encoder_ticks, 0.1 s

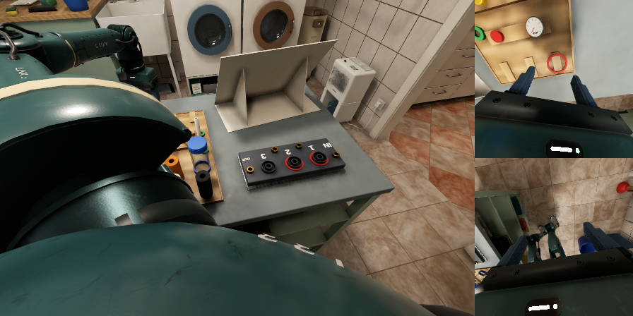R joints 0 122 12 124 -58 81 -123, 327 -336 295, 1 -1 -100, -38 -92 1, 110. L joints 81 100 -95 62 -82 79 1, 235 734 108, -1 -1 -100, -63 77 0, 72. Torso joints 435. Base. Head 50 49. Camera 79 59 519, 42 50 -76, 76 -65 0
2046,3436,2184,3458,1387,2970,654,110,2968,3182,968,2757,1116,2946,2060,72,435,0,0,2048,2612,2608

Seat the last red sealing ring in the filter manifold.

2047,3435,2183,3458,1387,2970,654,110,2928,3145,888,2700,1195,2849,2036,72,435,0,0,2048,2610,2608
